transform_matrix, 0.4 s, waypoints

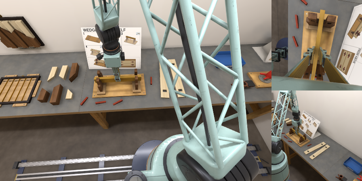R 557 291 105, 0 0 -100, 100 -1 0, 17. Base. Camera 47 205 780, 51 -4 -86, -7 -100 0
matrix: 0.009 1.000 0.000 0.557 1.000 -0.009 -0.005 0.291 -0.005 0.000 -1.000 0.105; gripper: 0.017
base: 0.000 0.000 0.000

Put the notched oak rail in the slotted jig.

matrix: 0.009 1.000 0.001 0.557 1.000 -0.009 -0.004 0.291 -0.004 0.001 -1.000 0.095; gripper: 0.009
